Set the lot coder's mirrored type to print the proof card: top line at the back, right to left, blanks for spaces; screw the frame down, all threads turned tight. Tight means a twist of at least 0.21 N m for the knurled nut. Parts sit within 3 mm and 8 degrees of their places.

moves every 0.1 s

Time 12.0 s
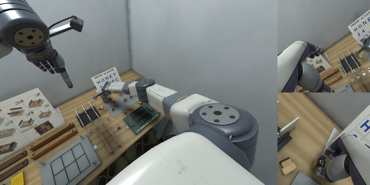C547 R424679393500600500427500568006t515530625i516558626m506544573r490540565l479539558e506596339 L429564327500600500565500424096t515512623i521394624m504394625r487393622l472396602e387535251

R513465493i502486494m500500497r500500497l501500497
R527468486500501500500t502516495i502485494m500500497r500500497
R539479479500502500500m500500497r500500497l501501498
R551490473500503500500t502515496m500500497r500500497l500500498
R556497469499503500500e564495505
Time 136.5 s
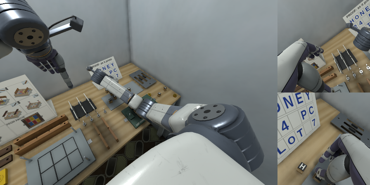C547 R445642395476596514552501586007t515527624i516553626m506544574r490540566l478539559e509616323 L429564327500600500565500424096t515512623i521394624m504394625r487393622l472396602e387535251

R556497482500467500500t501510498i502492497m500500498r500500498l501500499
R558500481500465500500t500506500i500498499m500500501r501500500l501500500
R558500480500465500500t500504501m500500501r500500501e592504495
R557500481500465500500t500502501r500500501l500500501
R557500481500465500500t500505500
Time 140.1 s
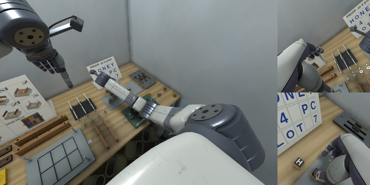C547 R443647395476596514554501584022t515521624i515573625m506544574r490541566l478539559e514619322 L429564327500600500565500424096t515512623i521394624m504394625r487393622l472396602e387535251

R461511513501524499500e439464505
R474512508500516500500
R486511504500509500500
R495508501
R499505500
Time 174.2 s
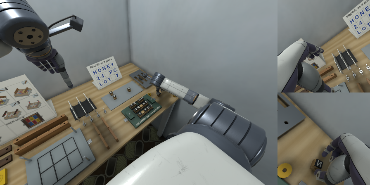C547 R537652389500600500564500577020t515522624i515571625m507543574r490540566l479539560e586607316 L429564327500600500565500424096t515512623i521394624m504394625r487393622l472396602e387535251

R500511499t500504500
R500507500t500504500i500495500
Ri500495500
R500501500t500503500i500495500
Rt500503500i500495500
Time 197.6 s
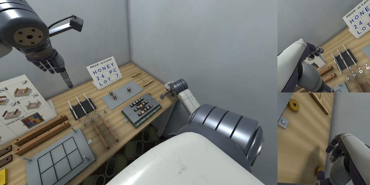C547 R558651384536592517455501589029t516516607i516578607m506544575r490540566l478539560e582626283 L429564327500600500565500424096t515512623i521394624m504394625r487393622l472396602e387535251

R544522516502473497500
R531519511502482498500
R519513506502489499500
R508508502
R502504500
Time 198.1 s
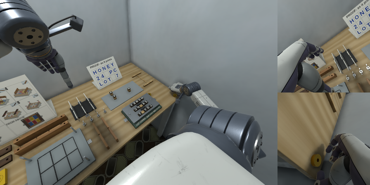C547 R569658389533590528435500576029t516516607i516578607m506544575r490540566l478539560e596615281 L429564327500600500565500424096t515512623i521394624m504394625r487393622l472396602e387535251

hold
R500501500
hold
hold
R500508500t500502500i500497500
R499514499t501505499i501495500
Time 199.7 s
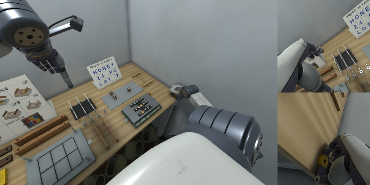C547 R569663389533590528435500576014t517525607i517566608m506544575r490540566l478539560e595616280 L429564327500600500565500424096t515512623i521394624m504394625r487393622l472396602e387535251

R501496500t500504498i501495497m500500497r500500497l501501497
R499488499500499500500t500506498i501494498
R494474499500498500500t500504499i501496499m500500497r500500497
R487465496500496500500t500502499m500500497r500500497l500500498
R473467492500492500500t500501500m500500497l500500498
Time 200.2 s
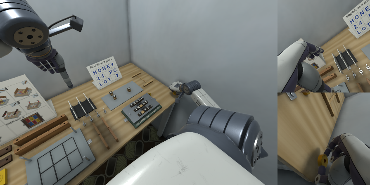C547 R566653388532590529432500574013t517527606i518565608m506544570r490540562l479540556e597614281 L429564327500600500565500424096t515512623i521394624m504394625r487393622l472396602e387535251

R461478488500488500500t500502499m500500497r500500497l500500498
R450490485500486500500i501495498m500500497r500501498l500501498
R443497483500484500500t500503499i501494498m500500497r500501498l500501498
R440500482500482500500i501493497m500500497r500501498l500501498e494504511
R441500482500482500500i500494498m500500497r500501498l500501498
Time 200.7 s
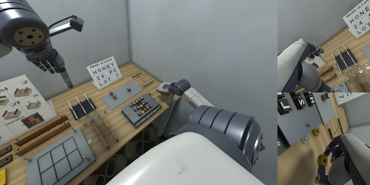C547 R539649380524590537415500553013t518527607i518565608m506544565r490541558l478541553e597613285 L429564327500600500565500424096t515512623i521394624m504394625r487393622l472396602e387535251

R446500483500484500500t500503498i501493497l500501498
R453500485500486501500t500504498m500501498r499501498
R466503490499490501500
R479505494499493501500t499504498r499501499
R491505497r500501499
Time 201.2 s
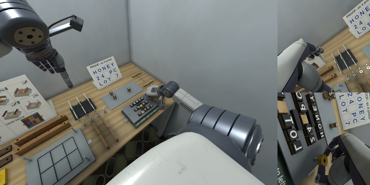C547 R521650375516590540407500537013t518527606i518565608m506545563r490542556l478542551e594615291 L429564327500600500565500424096t515512623i521394624m504394625r487393622l472396602e387535251

R497504499500499500500t499501499i500495497
Rt499500499i500496498m500500501r500500501l501500501
Rm500500502r500500502l501499502
R500500500m500499503
Rr500499502
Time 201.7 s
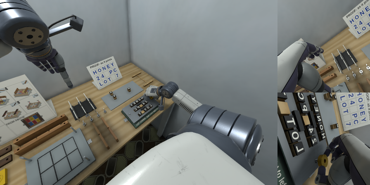C547 R520651374516590541407500536013t517526606i517565608m506544565r490542558l479541553e593615291 L429564327500600500565500424096t515512623i521394624m504394625r487393622l472396602e387535251

hold
hold
R500501500
R499502500
R499503500
R500504500
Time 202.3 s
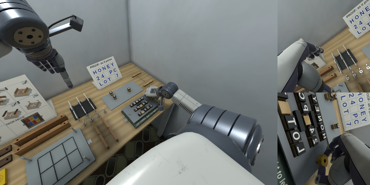C547 R520652374516590541407500536013t517526606i517565608m506544566r490541559l479541553e593615291 L429564327500600500565500424096t515512623i521394624m504394625r487393622l472396602e387535251

R501505500
R500506500
R500505500
R500503500
hold
R500502500m500500501l500500501
Rt500502499i501495498
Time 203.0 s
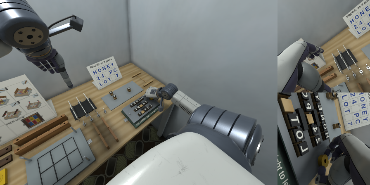C547 R520654375516590541407500536013t517526606i517565608m506544566r490541559l479541553e593616291 L429564327500600500565500424096t515512623i521394624m504394625r487393622l472396602e387535251

Rt500503500m500501499r500501499l500500499
R500500500i501494498m500501498r500501498
R500501500t500504499m500500497l500501498
Rm500500498r500501498
Ri501493497l500501499
Rm500501499
hold
R500501500500502500500
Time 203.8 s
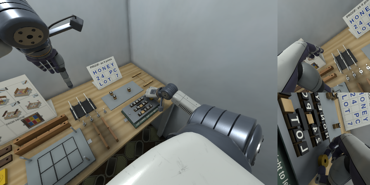C547 R520654375516590541407500536013t517527606i517565608m506545563r490543556l478542551e593616291 L429564327500600500565500424096t515512623i521394624m504394625r487393622l472396602e387535251

R500502500500514500500t500504498i501492497
R500502500500527500500
R500502500500534500500
R500502500499536500500
R500502500499537500500
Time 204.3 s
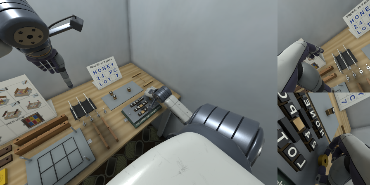C547 R521654374530590531429500571013t517527606i517565608m506545563r490543556l478542551e577629285 L429564327500600500565500424096t515512623i521394624m504394625r487393622l472396602e387535251

R500502499500536500500
R499502499500530499500
R499502499499522499500
R499502499499513500500
hold
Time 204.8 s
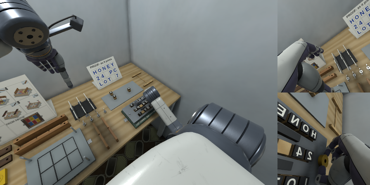C547 R521654373541590514467500594013t517527606i517566608m506545563r490543556l478542551e558637283 L429564327500600500565500424096t515512623i521394624m504394625r487393622l472396602e387535251

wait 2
R499501500t501502499i501496498
R499500500t500499500i500499500
R500497500t500498500i500502500
R499492500500499500500t499496500i499504500
R499488504499497502500t499491500i499511499m500499503r500499502l500499501
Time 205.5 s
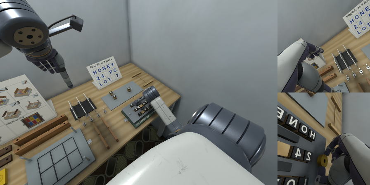C547 R521653373541590513468500595016t517525607i517567608m506545563r490543556l478542551e558637284 L429564327500600500565500424096t515512623i521394624m504394625r487393622l472396602e387535251

R499488509498494506500t498490501i499512499m500499506r500498504l501498505
R499496519494489512500t500493500i499508499m500498508r500499503l500499503
R499506527491484518500m500499507r500499507l501498504
R499516533489481521500m500500505r500499505l501498503
R498522532488481520500r500499505
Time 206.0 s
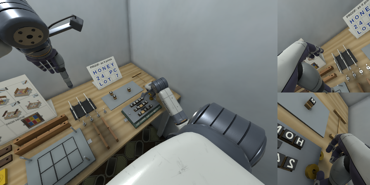C547 R519652383517598509448501585031t517515607i516578607m506543572r490541564l479539556e562633293 L429564327500600500565500424096t515512623i521394624m504394625r487393622l472396602e387535251

R500525526490485515500m500500502l500500502
R500518520494490510500
R500509509497495505500
R499504501l500500501
hold
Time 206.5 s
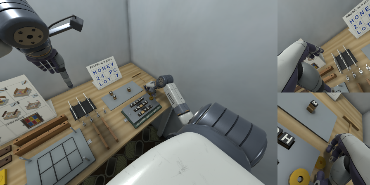C547 R518660390501600500435501576030t516516607i516578607m506543574r490540566l478539559e564630300 L429564327500600500565500424096t515512623i521394624m504394625r487393622l472396602e387535250

hold
hold
hold
hold
R501506499t500505500i500495501
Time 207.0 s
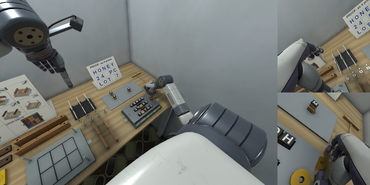C547 R518660390501600500435501576030t516516607i516578607m506543574r490540566l478539559e564630300 L429564327500600500565500424096t515512623i521394624m504394625r487393622l472396602e387535250

R501511500500501501500
R500512500
R500508501t501504500i501495500
Ri501495500
Ri501495500
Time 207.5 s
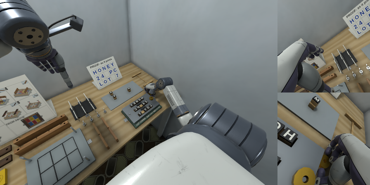C547 R518664390500600500435500576020t517522607i517571608m506543574r490540566l478539559e564631299 L429564327500600500565500424096t515512623i521394624m504394625r487393622l472396602e387535251

Ri500495500
Rt500503499i500495500
Ri500495500
Rt501504499i501495500
Rt500499500i500499500
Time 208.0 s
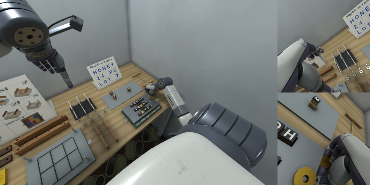C547 R518664390500600500436500576014t517525606i518565608m506543574r490540566l478539559e564631299 L429564327500600500565500424096t515512623i521394624m504394625r487393622l472396602e387535251

R500500500t500502499i500498499m500500499
R500495500t500504499i501496498m500500497r500500497l501501498
R499487499t500506498i501495497l501501497e499500501
R496473495500498500500m500500497r500500497e500498503
R492464489500496500500t500506498i501492497m500500497r500500497l501500498
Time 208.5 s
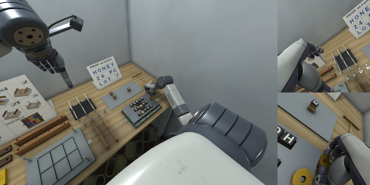C547 R518659389500600500435500576013t517527606i518565607m506543571r490540563l479540557e563631299 L429564327500600500565500424096t515512623i521394624m504394625r487393622l472396602e387535251

R484468479500493500500m500500497r500500497l500500498
R477479469500491500500m500500497l500500498
R470490459500488500500i501492497m500500497r500500497l500500498
R467497454500487500500
R465501452499486500500m500500497r500501497l500501498
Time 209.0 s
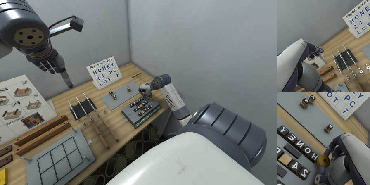C547 R505649373500600500423500564012t517527607i517565608m506543567r490540559l479540554e565632295 L429564327500600500565500424096t515512623i521394624m504394625r487393622l472396602e387535251

R465500452499486500500e495507484
R464500451499486500500e493507485
R465500453500486500500m500501498r499501499l500501499e493506487
R468500456500487500500e494505489
R473500462500489500500e494504491
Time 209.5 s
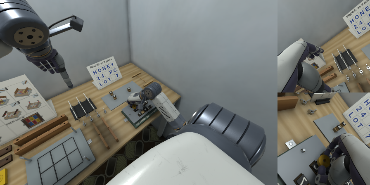C547 R488649349501600500410501544013t517527607i517565608m506544563r490541557l478541552e562635288 L429564327500600500565500424096t515512623i521394624m504394625r487393622l472396602e387535251

R481504473499492501500m500501499r500501499l500501499e495503493
R488507483499494501500
R494508492
R498505498
hold
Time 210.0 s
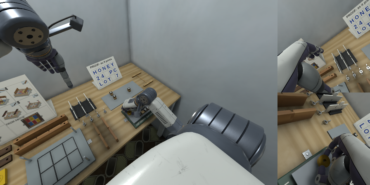C547 R482652341500600500407500536013t517527607i517565608m506545563r490542556l478542551e561635285 L429564327500600500565500424096t515512623i521394624m504394625r487393622l472396602e387535251

R500501500
hold
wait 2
R500499500498500500500
R500499500495500501500
R500500501495500501500
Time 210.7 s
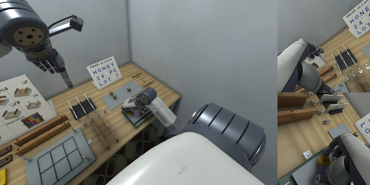C547 R482652341500600497407501536013t517527607i517565608m506545563r490542556l478542551e561635286 L429564327500600500565500424096t515512623i521394624m504394625r487393622l472396602e387535251

R500501501497500501500
R500503500
R500504500
R500506500
R500505500
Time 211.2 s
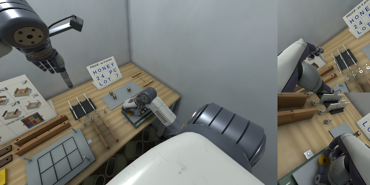C547 R482654341499600494407501536013t517527607i517565608m506545563r490542556l478542551e561635286 L429564327500600500565500424096t515512623i521394624m504394625r487393622l472396602e387535251

R500504499
hold
hold
R500500500
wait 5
R500500499500507500500
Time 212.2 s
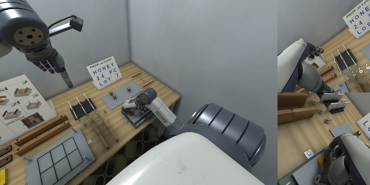C547 R482654341499600494407501536013t517527607i517565608m506545563r490542556l478542551e561635285 L429564327500600500565500424096t515512623i521394624m504394625r487393622l472396602e387535251

R500500499500515500500
R501500499500525500500
R501500499500530499500e486507474
R501500499500528499500e493503482
R500500499500522500500e500500492
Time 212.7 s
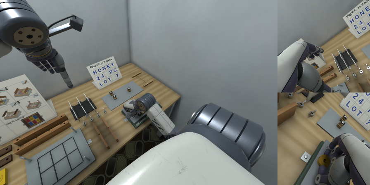C547 R482654341497600495430501571013t517527607i517565608m506545563r490542556l478542551e557638276 L429564327500600500565500424096t515512623i521394624m504394625r487393622l472396602e387535251

R500500499500513500500
hold
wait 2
R500499499t500502499i501496498
R500498499t501500500i500499500
R500496499t500498500i500502500
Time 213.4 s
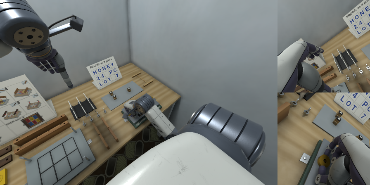C547 R482654341496600495435501576014t517527607i517566608m506545563r490542556l478542551e556638275 L429564327500600500565500424096t515512623i521394624m504394625r487393622l472396602e387535251

R500493500t499495500i499504500
R500487500t499491500i499509499m500499503r500499502l500499501
R500482500t499493500m500499506r500497503l501498505
R500479500r500499506l500498503
R500480500i500501500m500500506r500499504l501498505
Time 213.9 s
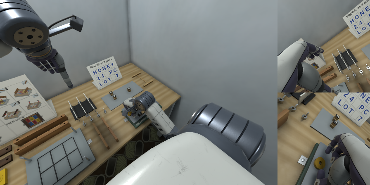C547 R482647341496600495435501576026t516518607i516575608m506544568r490540559l478540554e555638278 L429564327500600500565500424096t515512623i521394624m504394625r487393622l472396602e387535251

R500487500t500501500m500500506r500500503l501499504
Rr500500502l501499504
Rr500500502l500500502
Rm500500501r500500502l500500502
Rr500500502
Rt501499501i500501502m500500502
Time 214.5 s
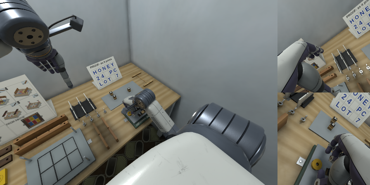C547 R482644341496600495435501576025t516519607i516575608m506544574r490540565l479539559e554638280 L429564327500600500565500424096t515512623i521394624m504394625r487393622l472396602e387535251

Rt502495508i500507510m499500512
Rt503485515i502519516m498514535
Rt499475515i505526514m499537547r500500501
Rt499475508m501558538
Rt500484502i506508501m502545518
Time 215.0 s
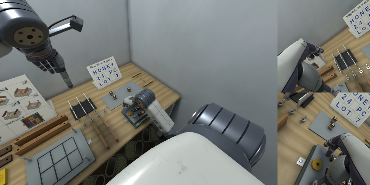C547 R482644341496600495435501576078t517496624i520602625m505576622r490540566l479539560e554638280 L429564327500600500565500424096t515512623i521394624m504394625r487393622l472396602e387535251

Rt499493500i504503499m502528502
Rt498497499m500512499
hold
hold
R502500502t500514502i500491500m500488500
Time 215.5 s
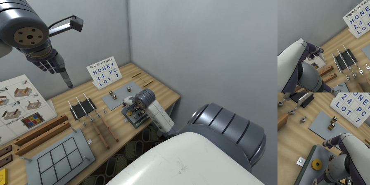C547 R482644341496600495435501576096t515488622i524602626m506606625r490540566l479539560e554638280 L429564327500600500565500424096t515512623i521394624m504394625r487393622l472396602e387535251

R506500505500502500500t500516502
R512500510500504500500i500491499m500488500
R517500515501505500500i500492499m500488500
R522500519501506499500i500489500m500488500
R525500521501508499500t500501498i500488500m500488500
